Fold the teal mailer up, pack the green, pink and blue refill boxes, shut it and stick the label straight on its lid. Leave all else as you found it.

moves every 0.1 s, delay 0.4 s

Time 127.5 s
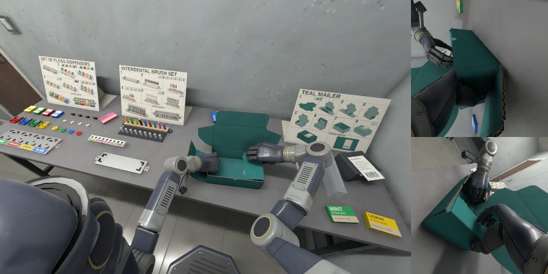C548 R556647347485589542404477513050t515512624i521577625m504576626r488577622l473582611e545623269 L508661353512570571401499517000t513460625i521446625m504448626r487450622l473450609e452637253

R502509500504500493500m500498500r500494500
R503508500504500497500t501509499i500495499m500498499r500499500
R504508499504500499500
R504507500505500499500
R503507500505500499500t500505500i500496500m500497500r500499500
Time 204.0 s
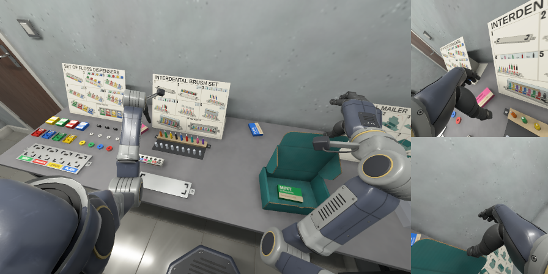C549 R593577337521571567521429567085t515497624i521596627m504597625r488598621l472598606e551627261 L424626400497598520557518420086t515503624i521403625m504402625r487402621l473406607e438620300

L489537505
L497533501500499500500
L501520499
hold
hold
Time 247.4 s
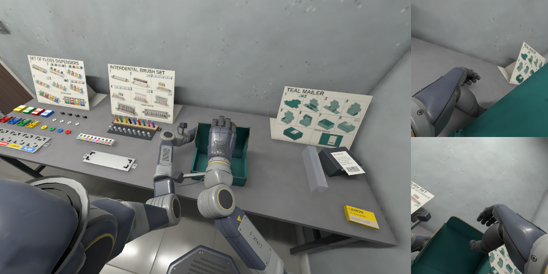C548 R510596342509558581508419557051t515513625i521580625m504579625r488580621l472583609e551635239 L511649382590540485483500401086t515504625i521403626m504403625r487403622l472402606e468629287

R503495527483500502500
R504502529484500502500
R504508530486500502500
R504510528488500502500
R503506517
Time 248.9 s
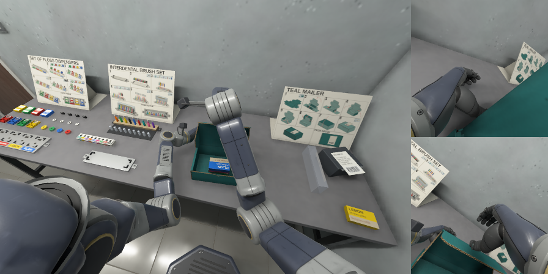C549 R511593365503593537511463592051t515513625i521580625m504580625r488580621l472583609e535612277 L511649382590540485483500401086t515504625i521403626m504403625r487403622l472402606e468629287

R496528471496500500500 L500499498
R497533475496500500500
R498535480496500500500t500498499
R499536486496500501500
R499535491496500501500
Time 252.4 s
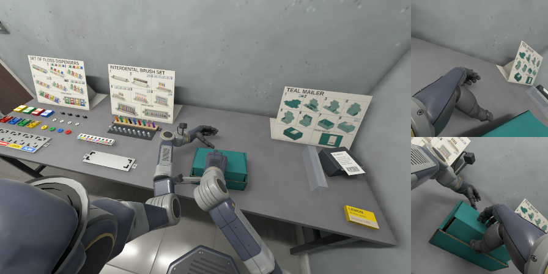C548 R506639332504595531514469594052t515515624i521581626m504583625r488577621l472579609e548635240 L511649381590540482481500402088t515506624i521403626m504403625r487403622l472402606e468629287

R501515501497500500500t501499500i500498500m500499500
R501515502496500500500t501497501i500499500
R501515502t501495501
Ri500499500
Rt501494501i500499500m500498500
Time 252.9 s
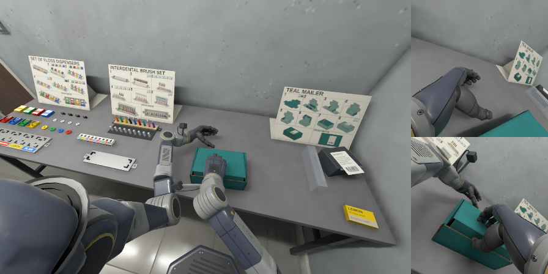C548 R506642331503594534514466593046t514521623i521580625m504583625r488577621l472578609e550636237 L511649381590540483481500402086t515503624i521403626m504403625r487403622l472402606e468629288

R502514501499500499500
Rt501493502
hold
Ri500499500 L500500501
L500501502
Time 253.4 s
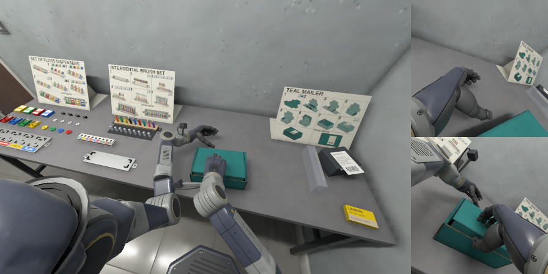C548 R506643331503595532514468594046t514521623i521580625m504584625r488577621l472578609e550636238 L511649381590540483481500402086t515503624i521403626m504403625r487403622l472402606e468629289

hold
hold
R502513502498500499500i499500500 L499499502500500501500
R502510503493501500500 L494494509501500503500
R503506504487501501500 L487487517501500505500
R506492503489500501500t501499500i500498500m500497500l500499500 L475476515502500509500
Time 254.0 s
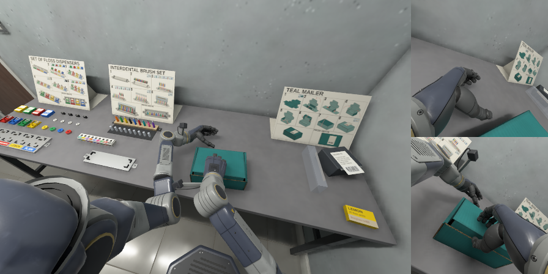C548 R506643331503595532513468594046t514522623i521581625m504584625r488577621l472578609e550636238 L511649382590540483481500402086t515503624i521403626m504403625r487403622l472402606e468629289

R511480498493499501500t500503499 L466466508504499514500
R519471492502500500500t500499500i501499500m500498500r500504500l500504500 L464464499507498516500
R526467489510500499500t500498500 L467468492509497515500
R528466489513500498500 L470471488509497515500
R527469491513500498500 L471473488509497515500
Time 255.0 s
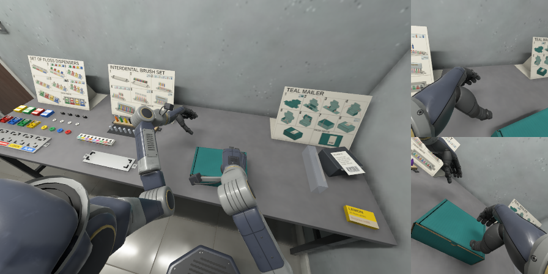C548 R521626327504594533513467593051t515514624i521579625m504580625r488580621l472582609e550636237 L484626384567574500486513402086t515504624i521403626m504403625r487403622l472402606e463627293

R500500499
hold
L500499499
L500499499
R499500499 L500498498
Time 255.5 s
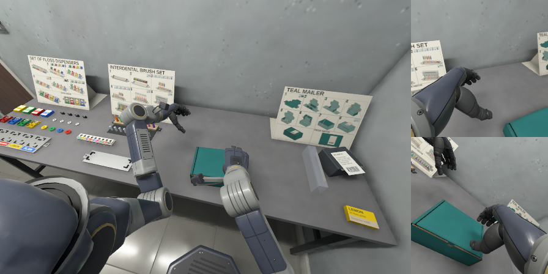C548 R521625327504594534513466593051t515514624i521579625m504580625r488580621l472582609e551636236 L478621382559580506487517402086t515504624i521403626m504403625r487403622l472402606e461628292

hold
hold
hold
B497496500
B490487500
B481476500
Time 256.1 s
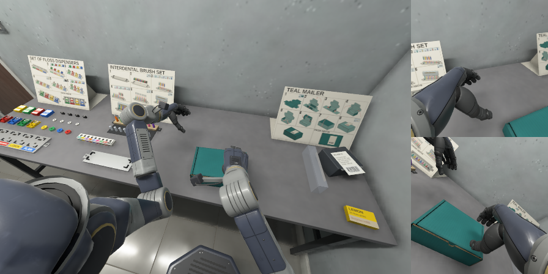C548 R521625327504594534513466593051t515514624i521579625m504580625r488580621l472582609e551636236 L478621381559580506487517402086t515504624i521403626m504403625r487403622l472402606e461628292

L504496495501500501500 B477471500
B481475500
L500500499 B490487500
hold
hold
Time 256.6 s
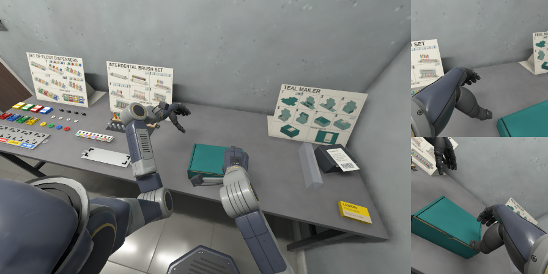C549 R521625326505594533513466593051t515514624i521579625m504580625r488580621l472582609e551636236 L478621380560580506486517402086t515504624i521403626m504403625r487403622l472402606e461628292

hold
hold
hold
hold
hold
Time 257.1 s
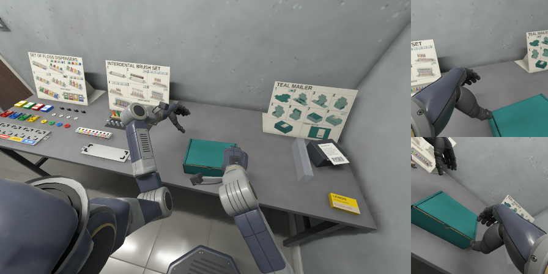C549 R521625327505594533513466593051t515514624i521579625m504580625r488580621l472582609e552636235 L478622381559580506487517402086t515504624i521403626m504403625r487403622l472402606e462628291

hold
R500500500
hold
Rt500498501i499503501m500497499
Rt500491501i498511501m500484491r500489497l501496500
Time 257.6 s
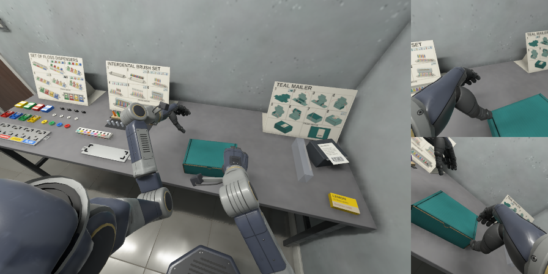C548 R521625327504594534513466593051t515514624i521579625m504580625r488580621l472582609e551636236 L478621382559581506486518402086t515504624i521403626m504403625r487403622l472402606e461628292

Rt500482500i496519500m501469474r501470483l503479495
Rt500478498i495521498m502468457r502463462l506459477
Rt500482497i496515497m501481464r502472452l505462458
Rt500490498m500494477r501489467l502481459
Rm501498493r501498486l501497474
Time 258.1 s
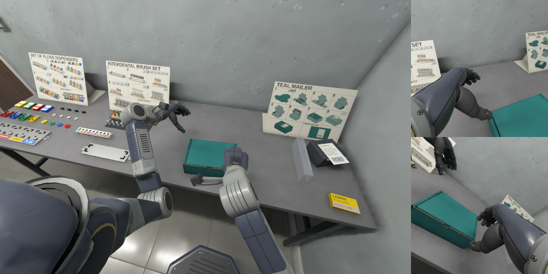C548 R521625327504594534513466593055t515509625i520587626m504569620r488574619l473579609e551636236 L478621382559580506486518402086t515504624i521403626m504403625r487403622l472402606e461628292

Rm501500495l501500493
Rr500500495l501500496
R504500499501500500500t501509501i500497500
R522503500504499499500t501517501i500489500
R542506501507499498500t500516501
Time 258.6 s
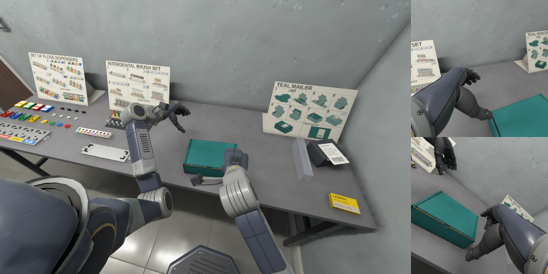C548 R521625327504594534513466593070t515487623i515602625m506543577r490540571l478539562e551636236 L478621381559580506486518402086t515504624i521403626m504403625r487403622l472402606e461628292

R552507501508499498500t500513500i500494499
R553507501509499498500t500513500i500492499
R552508502509499498500t500513500i500488500
R551508503509499497500t500512500i500488500
R551508503509499497500t500510500i500488500
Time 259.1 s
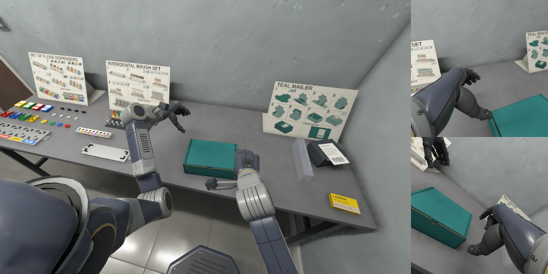C548 R533627328506591540512460591049t515503624i515590626m506544574r490540566l479539559e554637228 L478621381559580506486518402086t515504624i521403626m504403625r487403622l472402606e461628292

R551508502509499498500t500508500i500489500
R551508502509499498500t500506499i500491499m500500499r500501499
R551508502509499497500t500499500i500498500m499500500r500501500
R551507502509499497500t500503499i500495499
R551507503509498498500t501515496i502483495m500500498r500500498l500500498
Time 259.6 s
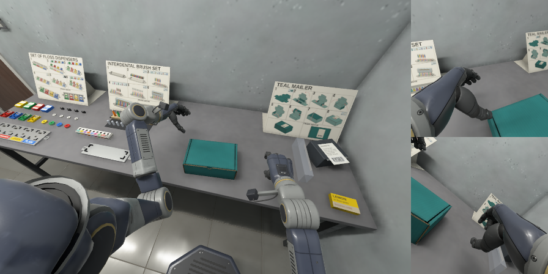C548 R562631330509583555507445583024t515521624i515575625m506544574r490540566l479539559e555635210 L478621382559580506486518402086t515504624i521403626m504403625r487403622l472402606e461628292

R551508503509498498500t500502500i500498500m501500500r500499500l500500501
R551507503509499497500t501511498i501490498m500500498r500500498l500500499
R551506503509499497500t499492503i498510503m500500502r500500501l500500501
R550507503510499497500
R551507503510499497500t499492502i499509502
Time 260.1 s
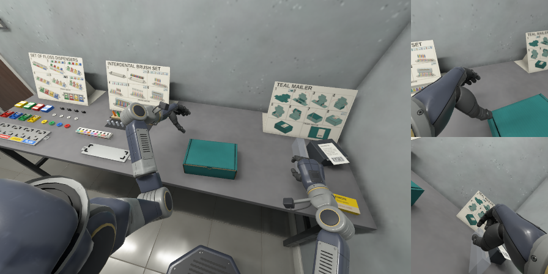C548 R591636332510573568503432573005t516531622i516560623m506543573r490540565l479539558e552635211 L478621382559581506486518402086t515504624i521403626m504403625r487403622l472402606e461628292

R551507502509499497500e513492561
R551507502508499497500
R550508503508499497500
R551508503508499498500
R548507503507499498500
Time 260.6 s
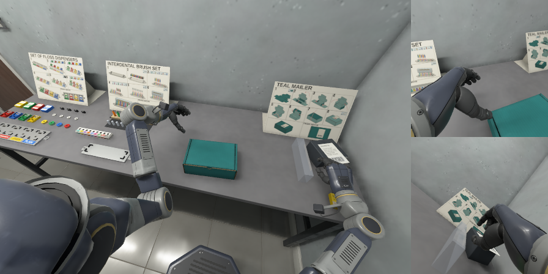C548 R620639335512559580498420560015t515525625i515568626m506544575r490540566l479539559e551636235 L478621382559581506487518402086t515504624i521403626m504403625r487403622l472402606e461628292

R529503501504499498500
R509501499
hold
hold
hold
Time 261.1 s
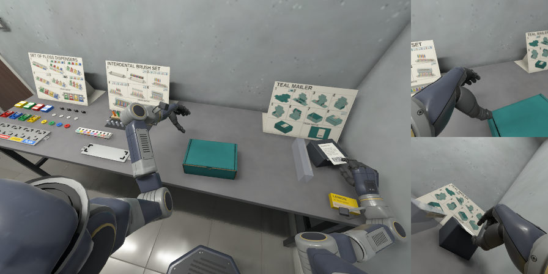C549 R646643337513545588493412546016t515525625i515568626m506544575r490540566l479539559e572626259 L477621381559581506486518402086t515504624i521403626m504403625r487403622l472402606e461628291

hold
R500506510
R501510519501501501500
R502507520
R503503516
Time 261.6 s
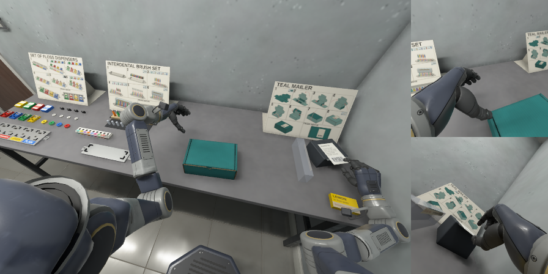C548 R647643337513546588493412547016t515525625i515568626m506544575r490540566l479539559e575625260 L477621381559581506486518402086t515504624i521403626m504403625r487403622l472402606e461628291

R501501512
R500500508
R500499503
R500498500
hold
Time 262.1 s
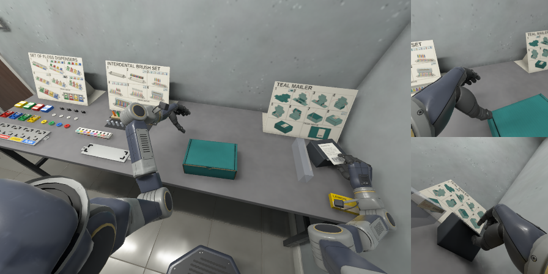C549 R648647346513545588494411546016t515525625i515568626m506544575r490540566l479539559e580621263 L477621381559581506486518402086t515504624i521403626m504403625r487403622l472402606e461628291

hold
R499499498t500506500i500495500
R500498497t500507500
Rt500507500i500494500
R500498497t500506500i500494500
R499498497t500505500i500494500
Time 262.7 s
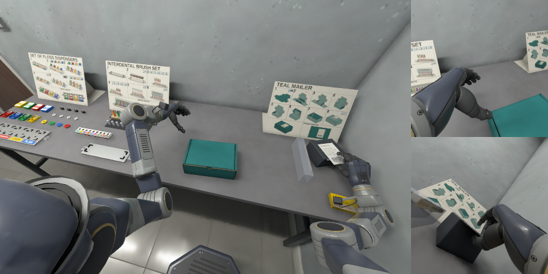C549 R648647347513545588494411546016t515525625i515568626m506544575r490540566l479539559e581620264 L477621381559581506486518402086t515504624i521403626m504403625r487403622l472402606e461628291

R499499497t500505500i501494500
R499499497t500506500i501494500
R500499496t500506500i501494500
Rt500506499i500494499
R500499497t501505498i501495498m500500499
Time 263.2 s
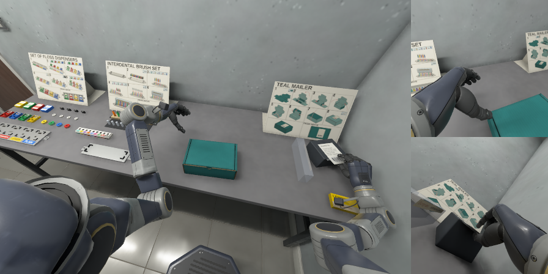C548 R648646346513545588494412546002t515535625i516559626m506543575r490540566l479539559e580621264 L477621381559581506486518402086t515504624i521403626m504403625r487403622l472402606e461628291

Rt501509497i502490497m500500498r500500499l500500499
Rt501511496i502488496m500500497r500500497l501500497
Rt501512496i502487495m500500497
R499498498t501512496i502486495m500500497r500500497
R499494499i502487495m500500497r500500497l501501497
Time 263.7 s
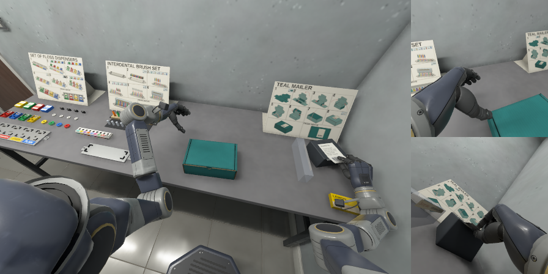C549 R649646345513545588494411546000t515540625i516554626m506544575r490540566l479539559e580621263 L477621381559581506486518402086t515504624i521403626m504403625r487403622l472402606e461628291

R499488501m500500497
R498481505m500500497r500500497
R498476509m500500497r500501497l500500498
R498475511m500500497l500500498
R498474512
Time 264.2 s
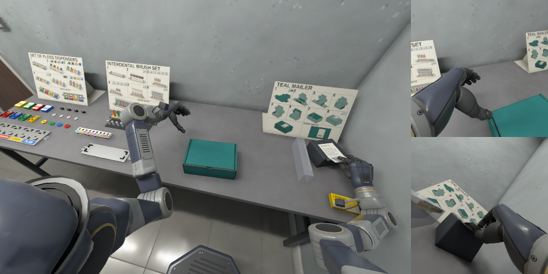C549 R649645345513545588494411546000t515542624i516553626m506544570r490540562l479539556e580621263 L477621381559581506486518402086t515504624i521403626m504403625r487403622l472402606e461628291

R497472512m500500497r500501498l500501498
R498471509
R498472503
R500475497m500501499r499501499l500501499
R500484496
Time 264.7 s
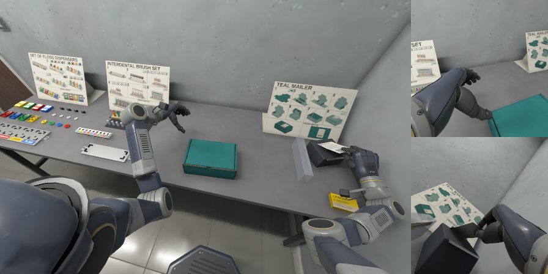C549 R648633350513545588494412546000t515541624i517552626m506544565r490541558l479540553e577620266 L477621381559581506486518402086t515504624i521403626m504403625r487403622l472402606e461628291

hold
R499499499
hold
hold
Re503502495
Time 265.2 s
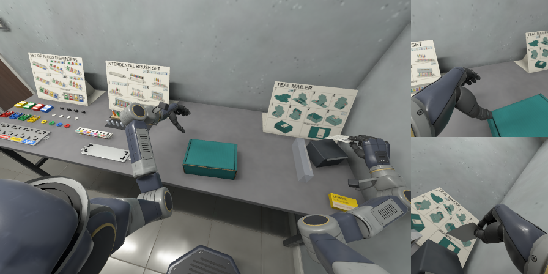C548 R648620352513545588494412546000t515541624i517552626m506544563r490542556l478542551e575620268 L477621381559581506486518402086t515504624i521403626m504403625r487403622l472402606e461628291

Re505505490
Re506506488
Re507506487
Re507505487
Re506504490
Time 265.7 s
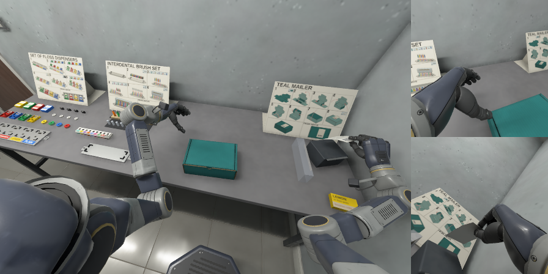C549 R648620352513545588494411546000t515541624i517552626m506545563r490542556l478542551e575620267 L477621381559581506486518402086t515504624i521403626m504403625r487403622l472402606e461628291

hold
hold
R496499499 L500499498501502501500t500499500m500501500l500498499
R478497499498501500500t503521491i504480491m500500501r500501501l500500501 L500501495503512504500t500490500i500508500m500509500r500508500l500505502
R460495498495502501500t505532483i507468482 L501502492505522507500t500488500i500511500m500512500r500511500l500507503
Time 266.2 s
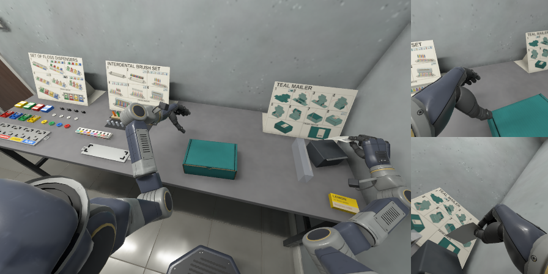C548 R648620352513545588494412546000t515541624i517552626m506545563r490542556l478542551e578623260 L477621381559581506486518402086t515504624i521403626m504403625r487403622l472402606e461628291

R450494497494503501500t506537479i508464477 L501502490506527509500t500488500i500511500m500512500r500511500
R449494497494503501500r500500499 L501503489506528509500t500489500i500510500m500512500r500511500l500510502
R450495498495503501500m500500499 L502503489506527509500t500490500i500511500m500510500r500511500l500514501
R452495498495503501500 L503502488507527509500t500497500i500505500m500505500r500505500
R452495497495503501500l501500499 L503502488507528509500t500498500i500505500m500503500r500504500l500504500
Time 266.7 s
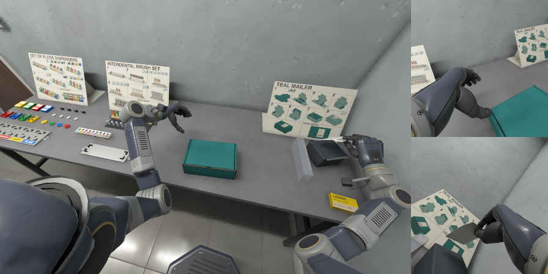C549 R639620352514549586495413550000t515542624i517551625m506545563r490543557l478542551e571628256 L478622379555584500469520407071t515496624i521410626m504410625r487409622l472406607e459626294

R451494497495502502500 L503503489506527509500t500502500i500501500m500501500l500501500
R451494498494502502500 L503503489506527509500t500493499i500505499m500503499
R451495498494503502500 L503502488507527509500t500498500i500501500m500501500
R452495497495503501500 L503502487507527509500t500493499i500504499m500502499
R452495497495503501500 L503503487506527510500t500501500i500499500m500499500e490491510
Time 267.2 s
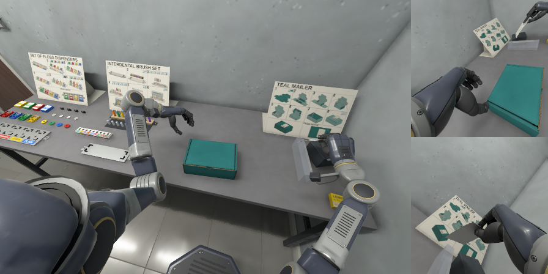C548 R612617351518558579500419559000t515543624i517551625m506545563r490542556l478542551e557635241 L478624373535593487423520440048t515485624i521422626m504423626r487421622l472421609e455621303

R451497497496503501500 L503503488506528510500t500501500e481490509
R450498497498503501500 L503503488506526508500e476490507
R449499497500504500500 L502502492504515505500e483493504
R448501496502504499500
R449502496505503498500 L500499499
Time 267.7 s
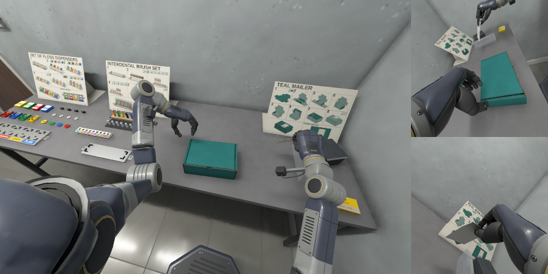C548 R585615350520566572505426567000t515543624i517551625m506545563r490542556l478542551e552636230 L479626367510599487401508489039t515480624i521426625m504425625r487423622l472421609e451616309

R449503496507503497500
R448504496507504497500
R447504496508504498500
R446503497508503498500
R446503497508503497500
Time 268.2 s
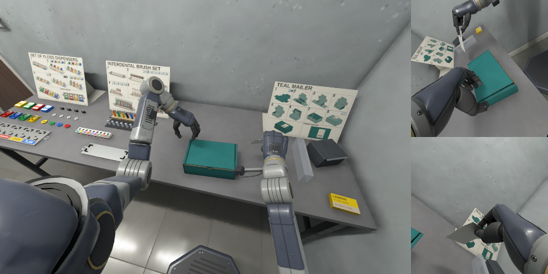C548 R556615348525565572508425565000t514543624i517551625m506545563r490542556l478542551e553637225 L480627364499600492401500514043t515482624i521424625m504424625r487423622l472421609e445613311

R447504496508503497500
R450505497507503497500
R466513503505502498500
R484521509
R496517508
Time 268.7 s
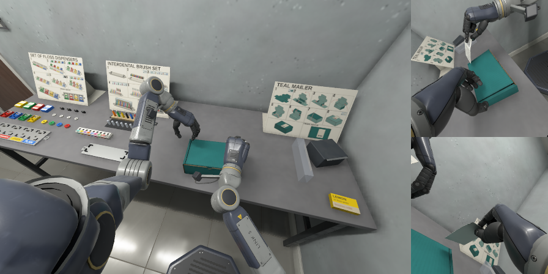C548 R526617347533553578508416553000t514543624i517551625m506545563r490542556l478542551e551636230 L480627364499600492401500513043t515482624i521424625m504424625r487423622l472421609e445613310

R501506503500500500500
R501500499
hold
hold
hold
